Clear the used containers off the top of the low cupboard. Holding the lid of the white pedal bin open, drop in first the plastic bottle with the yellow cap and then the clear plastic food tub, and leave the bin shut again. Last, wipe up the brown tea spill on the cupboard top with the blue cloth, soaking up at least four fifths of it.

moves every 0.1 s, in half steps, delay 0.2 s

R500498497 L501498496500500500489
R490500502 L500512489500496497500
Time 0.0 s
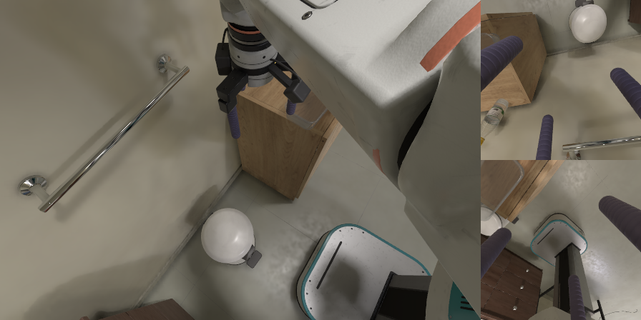C564 R602606378500600500557500582116e602505287 L499595319500600500443500418116e531514227

R473502510500502503500 L495534476500490492469
R454504522 L489558462498484484500
R437508531499502504500 L486580451497480477479
R427510535499502504500e474514547 L486590445497478475500
R427510535499502504500e471516547 L486590445495476476477
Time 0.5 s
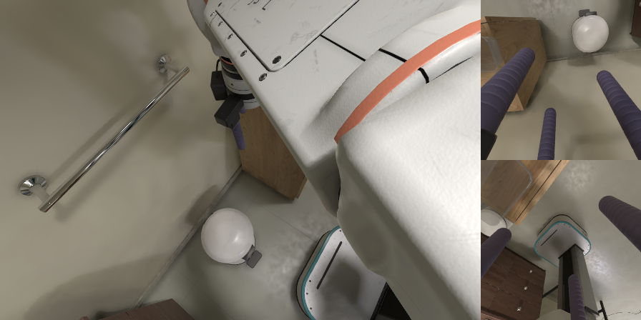C564 R592608383498600499558502581116e600506293 L497608312511599499453504412069e524516224

R429508534499504507500e474518547 L488588444495476476500
R430508535500504508500 L490588444497476477477
R430508535500502506500 L489588445497476477500
R430508535500502506500 L488588446497476475479e433554480
R429510537499502507500 L488588446497474475500e432560479
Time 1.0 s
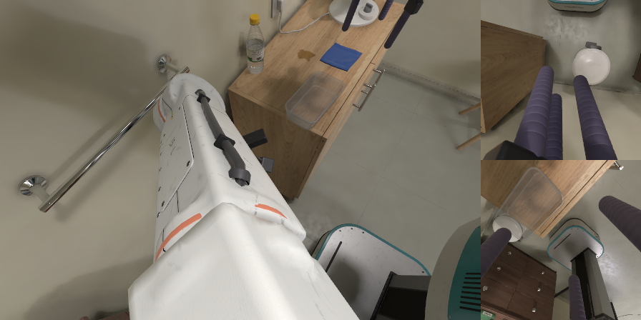C564 R574611392494600497560506579116e594510303 L494631298532595500474509404027e512523220

R427510535499502507500 L486588445495476476489e437562479
R429508537500504506500 L486588448495476479500
R430508535500504506500e473534546 L488588449497472483500
R430508535500502506500e473538546 L486588448497470486500
R431508537500502506500e477540550 L488590446497470486500
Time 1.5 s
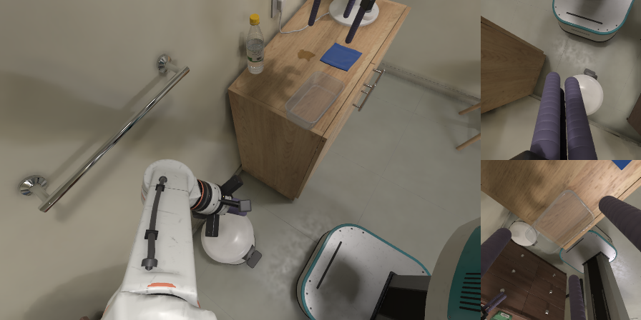C564 R551614404489599496562510577116e587518318 L490659283553585508503508400009e493541212

R430508538502508507500e475542546 L486590448497470489500
R427506538503516506500e470544537 L485590449497470489500
R430504538507520504500e465546530 L485588449497470489500
R429504540509524503500e464550523 L485588449497468489500
R429504540509526503500e462556525 L485590449497468489500
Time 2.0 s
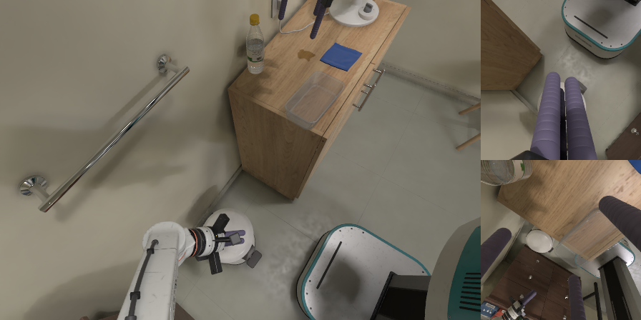C564 R533616414485599497568512572116e582526327 L486682270559578520529503404009e484554205

R430504541510526501500e467560526 L486590451497470489500
R430504541511528503500e469562529 L486590451496470487500
R430502541510528504500e474570536 L486588451496468487500
R440500537509524503500e480570539 L486578456497472492500
R454500528507518501500 L489560465497478494500
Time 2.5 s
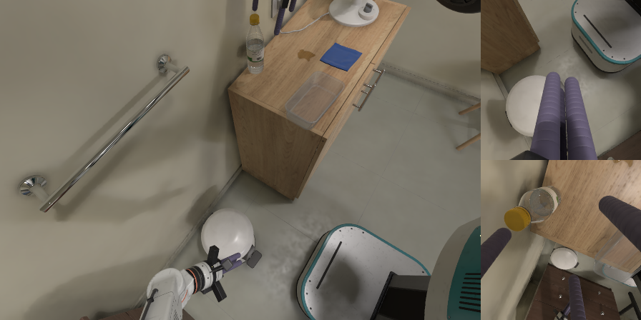C564 R512618425485598509584508553116e573541334 L481708256560572535556493417009e477575195

R475500517506512503500 L495536479497486497500
R493500507 L500512492
L501498499
hold
hold
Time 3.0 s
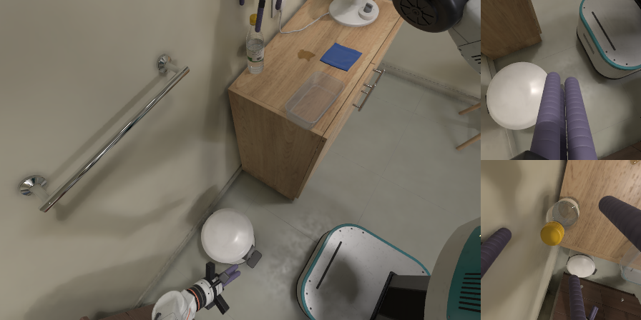C564 R503618431486598515590507543116e570552340 L479719250558570542567489426009e475588189

hold
hold
R507498496 L501496501
hold
L503496500
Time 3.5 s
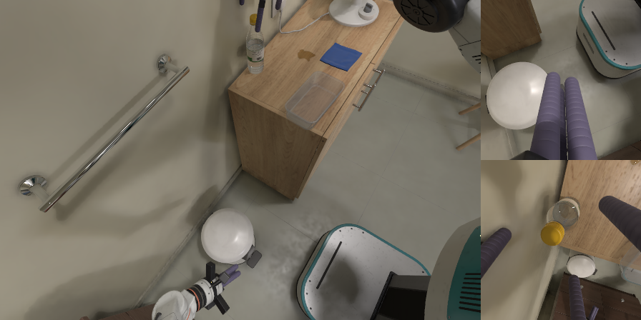C564 R503618431485598515590507543116e570552340 L479719250558570542566489426009e475588189

hold
hold
hold
hold
R504498499
